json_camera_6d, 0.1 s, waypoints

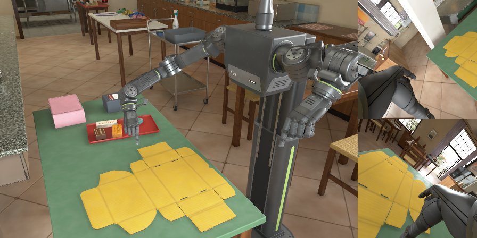R -185 81 1308, 4 94 34, 23 32 -92, 60, tips 13 -10 103, 13 88 104, 5 37 62, -8 34 56, -18 33 50. L 292 47 752, 4 87 49, 90 -24 37, 59, tips 13 9 103, 13 -87 104, 5 -37 62, -8 -33 55, -18 -33 50. Base. Camera 796, 0 -89 -46
{"right": {"position": [-0.185, 0.081, 1.308], "rotation": [0.973, -0.110, 0.203, 0.229, 0.321, -0.919], "gripper": 0.060, "thumb": [0.013, -0.010, 0.103], "index": [0.013, 0.088, 0.104], "middle": [0.005, 0.037, 0.062], "ring": [-0.008, 0.034, 0.056], "little": [-0.018, 0.033, 0.050]}, "left": {"position": [0.292, 0.047, 0.752], "rotation": [-0.440, -0.424, 0.791, 0.897, -0.244, 0.368], "gripper": 0.059, "thumb": [0.013, 0.009, 0.103], "index": [0.013, -0.087, 0.104], "middle": [0.005, -0.037, 0.062], "ring": [-0.008, -0.033, 0.055], "little": [-0.018, -0.033, 0.050]}, "base": [0.000, 0.000, 0.000]}

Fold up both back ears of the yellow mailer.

{"right": {"position": [-0.185, 0.095, 1.315], "rotation": [0.972, -0.103, 0.211, 0.233, 0.324, -0.917], "gripper": 0.042, "thumb": [0.013, -0.001, 0.105], "index": [0.013, 0.079, 0.106], "middle": [0.005, 0.037, 0.061], "ring": [-0.008, 0.034, 0.054], "little": [-0.018, 0.033, 0.049]}, "left": {"position": [0.242, 0.079, 0.779], "rotation": [-0.227, -0.541, 0.810, 0.961, -0.261, 0.096], "gripper": 0.035, "thumb": [0.013, -0.004, 0.106], "index": [0.013, -0.074, 0.107], "middle": [0.005, -0.037, 0.061], "ring": [-0.009, -0.033, 0.055], "little": [-0.018, -0.033, 0.049]}, "base": [0.000, 0.000, 0.001]}
